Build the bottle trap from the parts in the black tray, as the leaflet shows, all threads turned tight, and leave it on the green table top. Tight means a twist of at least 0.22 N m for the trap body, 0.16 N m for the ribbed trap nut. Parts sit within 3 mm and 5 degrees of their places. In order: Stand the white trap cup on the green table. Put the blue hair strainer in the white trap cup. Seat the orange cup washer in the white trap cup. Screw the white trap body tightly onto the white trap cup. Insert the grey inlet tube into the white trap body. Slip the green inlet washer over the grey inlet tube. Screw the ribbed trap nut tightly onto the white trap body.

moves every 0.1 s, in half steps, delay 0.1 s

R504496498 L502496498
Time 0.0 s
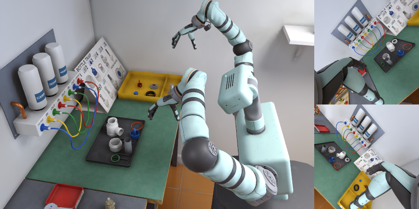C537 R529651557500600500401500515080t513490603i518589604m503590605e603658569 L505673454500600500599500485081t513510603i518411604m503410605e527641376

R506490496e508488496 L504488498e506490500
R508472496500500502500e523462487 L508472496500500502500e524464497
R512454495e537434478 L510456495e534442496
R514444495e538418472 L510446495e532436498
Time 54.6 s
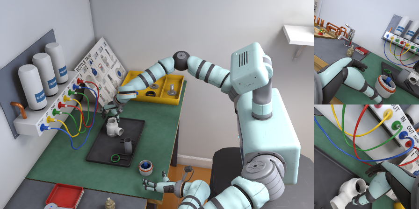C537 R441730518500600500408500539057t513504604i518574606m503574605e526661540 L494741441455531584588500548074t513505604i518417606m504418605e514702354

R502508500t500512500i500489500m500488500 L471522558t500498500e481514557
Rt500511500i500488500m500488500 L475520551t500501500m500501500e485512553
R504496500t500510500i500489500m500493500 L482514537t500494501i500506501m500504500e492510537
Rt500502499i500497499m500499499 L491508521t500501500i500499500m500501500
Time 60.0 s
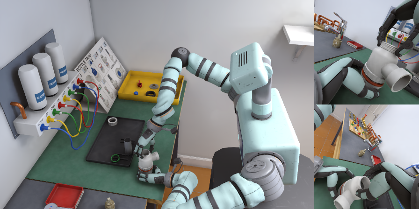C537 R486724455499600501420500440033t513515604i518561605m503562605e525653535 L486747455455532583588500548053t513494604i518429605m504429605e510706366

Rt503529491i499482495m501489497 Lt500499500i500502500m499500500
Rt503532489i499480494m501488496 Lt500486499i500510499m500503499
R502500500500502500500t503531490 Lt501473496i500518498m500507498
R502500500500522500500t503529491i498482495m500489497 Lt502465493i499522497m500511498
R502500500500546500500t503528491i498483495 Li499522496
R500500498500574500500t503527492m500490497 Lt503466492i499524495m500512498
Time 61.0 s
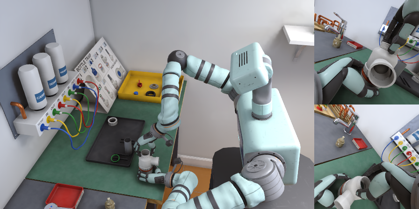C537 R485724455500600501402500520033t513516604i518561605m503562605e519649515 L486747455455531584588500548049t513492605i517431605m503430605e510706366

R502500500502610502500
R502500500502610500500
R502500502500610500500e490530432
R502500502500610502500
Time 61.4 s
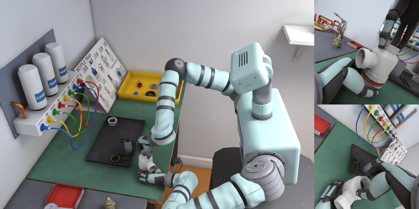C537 R485724456501600501449500586033t513516604i518561605m503562605e517652499 L486747455455531584588500548049t513492605i517431605m503430605e511706366

R504500502500610502500
R504500502500608500500
R504500502500610500500
R504500502500610500500e493548490
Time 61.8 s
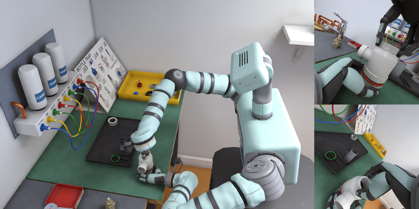C537 R485724456501600500529499596033t513516604i518561605m503562605e516659490 L486747455455531584588500548049t513492605i517431605m503430605e511706366

R504502502498610500500
R504502502498610500500
R504500502500608500500
R504502502500610500500 L502498502
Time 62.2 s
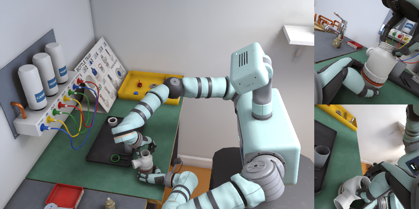C537 R485724456500600500590500543033t514516604i518561605m503562605e514669496 L486747454455531584588500548049t513492605i517431605m503430605e511706366

R504502502498610500500e500586576
R504502502498610500500 Lt501466492
R504502502500610500500
R504502500500610500500
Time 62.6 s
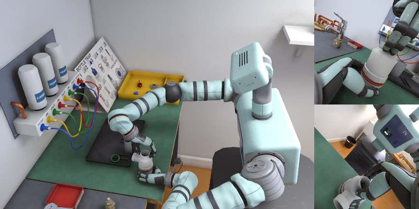C537 R486724456500600500593500463033t514516604i518561605m503562605e516688513 L486747454455531584588500548049t513492605i517431605m503430605e511706366

R504502500498610500500e541612554
R502500500498612502500t501524493i499484496m501491497
R502500500498612500500
R500500500498612500500
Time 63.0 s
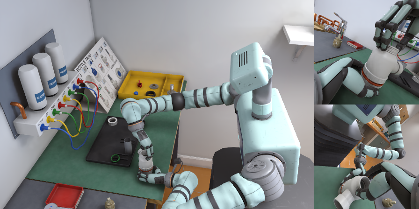C537 R486724456499600501535501406033t514515604i517561605m504562605e526710523 L486747455455532584588500548049t513492605i517431605m503430605e511706366

R500500500498608500500e539554520
R500500498498592500500e526520529
R500500498498570502500e513502525
R502500500498540502500
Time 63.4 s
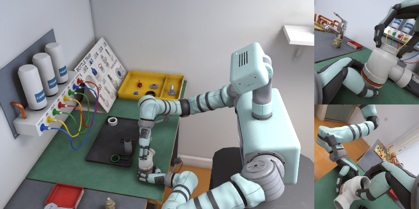C537 R486724456499600501463500407033t513515604i517561605m504562605e531716528 L486747455455531584588500548049t513492605i517431605m503430605e511706366

R502498500500514500500
hold
hold
Rt501517497i500490498m500494499
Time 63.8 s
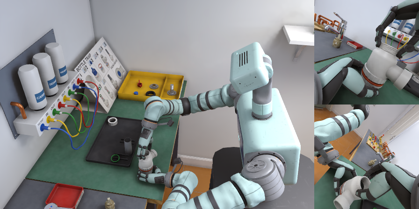C537 R486724456499600501453500412034t513515604i518561605m504562605e531716528 L486747455455531584588500548049t513492605i517431605m503430605e511706366

Rt500506499i500497499m500498499
Rt500499500i500501500m500501500
R502498500500496500500t500499500m500501500
R502496500500478500500t500499500i500502500m500502500
R500496502500454500500t500498500i500502500m500502500
R500498502500426498500t500495500i500506500m500506500
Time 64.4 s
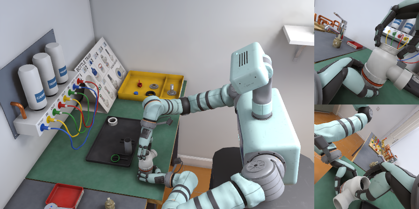C537 R486724456499600501469500405039t514512604i518564605m504564605e530715528 L486747455455531583588500548049t513492605i517431605m503430605e511706366

R500498502500402498500t499492500i500508500m500508500
R500496502500392500500t499495500m500506500
R500494500500392500500e454422463
R500494500500392500500i500501500
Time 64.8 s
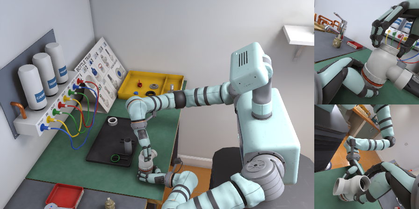C537 R486724456500600500546500411052t513506605i518571605m504571605e522700524 L486747455455532583588500548049t513492605i517431605m503430605e511706366

R500496500500392500500
R500496500500392500500
R500494500500392500500t500501500
R500494500500392502500
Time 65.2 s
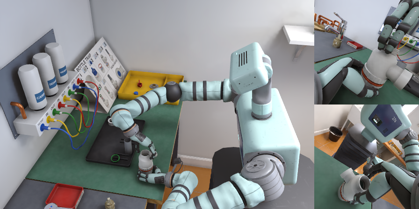C537 R485724456501600500596499473052t513506604i518572605m504571605e514679508 L486747455455531583588500548049t513492605i517431605m503430605e511706366

R500496500502392502500
R500498500502390502500
R500498500500390500500
R502498500500390500500
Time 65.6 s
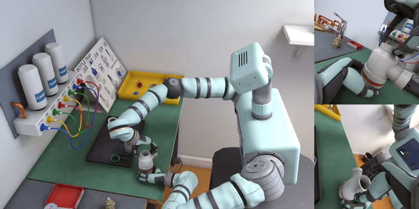C537 R485723456500600500585500553052t513507604i518572605m504571605e515664492 L486747455455531584588500548049t513492605i517431605m503430605e511706366

R504498500502390500500e509464479
R502498500502390500500
R502498500500392500500
R502498500500392500500 Lt501466492m501512498
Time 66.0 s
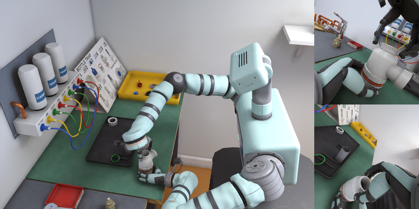C537 R484724456500600501517499598052t513507604i518572605m504571605e517655491 L486747455455531584588500548049t513492605i517431605m503430605e510706366

R504498498500392500500
R504498498500394500500e503478548
R504496500500394500500
R502496502500394498500
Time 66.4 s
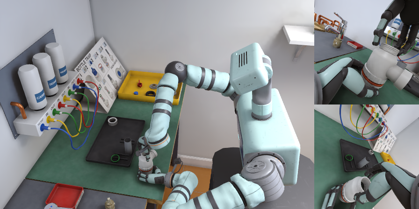C537 R485724455499600501439499579052t513507604i518572605m504571605e518649501 L486747455455531584588500548049t513492605i517431605m504430605e510706366

R504498500500394498500
R504498500500394500500e511504592
R504498502500394500500
R504498502498392498500
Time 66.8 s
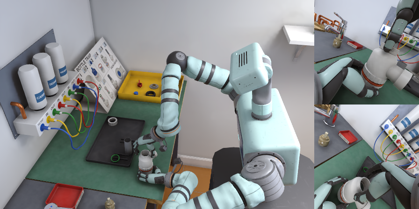C537 R485724455499600501400499508052t513507604i518572605m504571605e521648519 L486747455455531584588500548049t512492605i517431605m504430605e511706366

R504498502498396498500
R502498504498412498500
R500498502498432498500
R498496500498464500500
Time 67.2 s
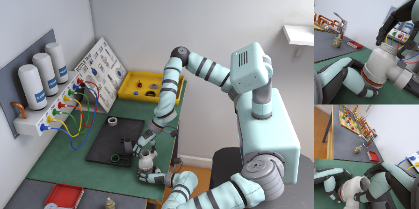C537 R486724455500600500418500443052t513507604i518572605m504571605e525651534 L486747455455532583588500548049t512492605i517431605m504430605e511706366

R500496500500490500500
hold
hold
hold
hold
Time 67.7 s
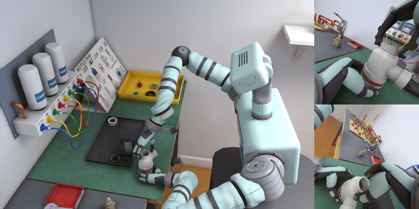C537 R486724455500600500420500440052t513507604i518572605m504571605e526651535 L486747455455532584588500548049t512492605i517431605m504430605e511706366

R502500500
R502500502
hold
hold
hold
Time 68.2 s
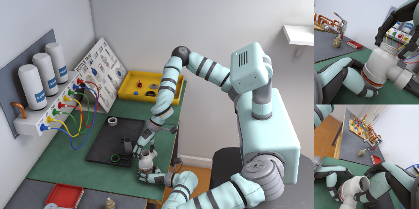C537 R486724456500600500420500440052t513507604i518572605m504571605e526651535 L486747455455532584588500548049t512492605i517431605m504430605e511706366

R502498500t500506500i500495500m500495500
Rt500511500i500489500m500489500
R502500500t500512500i500488500m500488500
R502498500500502500500t500507500i500488500m500489500
R500498500500522500500t500504499i500500499m500502499
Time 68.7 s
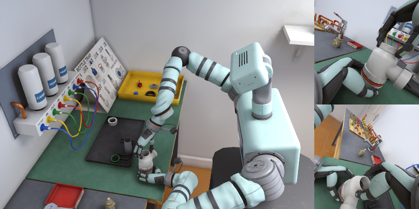C537 R486724456500600500420500440036t513513605i518562606m504562606e526651535 L486747455455532584588500548049t512492605i517431605m504430605e511706366

R500498500500546500500t501514497i500496498m500500498
R502498500500574500500t503524494i499491497m500498498
R500498500500598502500i499488497m500495498
R500496500500608502500t503524494i499484496m500491498
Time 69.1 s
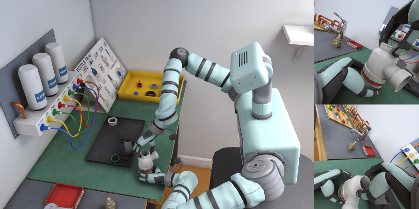C537 R485724456501600500401501489034t512516604i518562605m504563604e522650525 L486747455455532584588500548049t513492605i517431605m504430605e511706366

R500496500500610502500
R500498500500610502500
R502498502502610502500t504524494i499485497
R502496502502610502500
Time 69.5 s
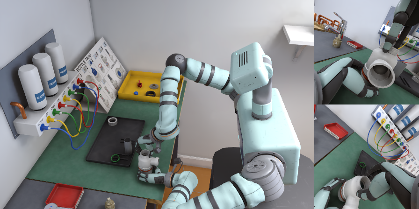C537 R485724456500600500425500566034t511515604i518561605m503562604e518648506 L486747455455531584588500548049t513492605i517431605m504430605e511706366

R502498502500610500500
R504498502500608500500e491536446
R504498502500608500500
R504498502500608502500
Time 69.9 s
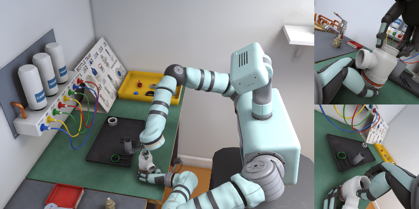C537 R485724456500600500499500600034t512515604i518562605m503562605e517655494 L486747455455531584588500548049t513492605i517431605m504430605e511706366

R504498502500606502500
R504498502500606500500
R504498502500606500500 Lt502466492m499512498
R504498502500608500500
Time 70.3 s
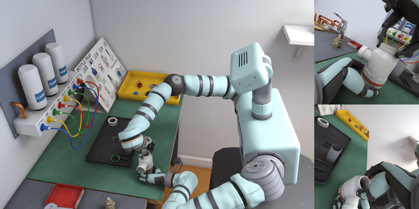C537 R486724456500600501573500568033t512516604i518562605m503562605e515663491 L486747454455531584588500548049t513492605i517431605m504430605e511706366

R504498502498608500500e490560545
R506498502498606502500
R504498502500608502500
R504498502500608500500
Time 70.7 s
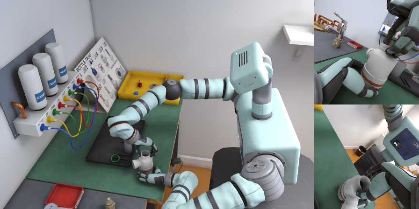C537 R486724456499600501600501493033t513516604i518562605m503562605e514676504 L486747454455531584588500548049t513492605i517431605m503430605e511706366

R504498500500608500500e518594579
R502498500500608500500
R502498500498610500500
R502498498498610502500
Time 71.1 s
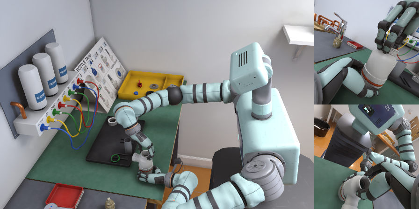C537 R486725456500600501562501422033t513516604i518562605m503562605e520697521 L486747455455532584588500548049t513492605i517431605m503430605e511706366

R502498498500610500500e546588535
R502498498500608500500
R500498498498606500500
R500498498498590500500
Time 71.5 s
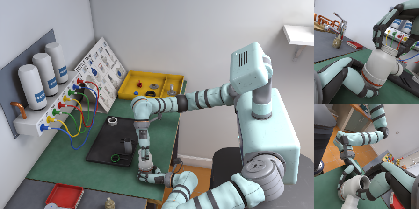C537 R486725456500600501484501401033t513516604i518562605m503562605e529714527 L486747455455531584588500548049t513492605i517431605m503430605e511706366

R502496498498570500500
R502496498500540500500
hold
hold
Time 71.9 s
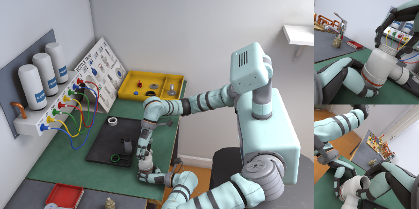C537 R486725456500600500453500412034t513516604i518562605m503562605e532717528 L486747455455531584588500548049t513492605i517431605m503430605e511706366

Rt502519496i499488497m501494499
Rt501506499i500496499m500498500
Rt500499500i500501500m500501500
R502496500500496500500t500499500i500501500m500501500
R502496500500478500500t500499500i500502500m500502500
R502496500500454500500t500499500i500503500m500503500
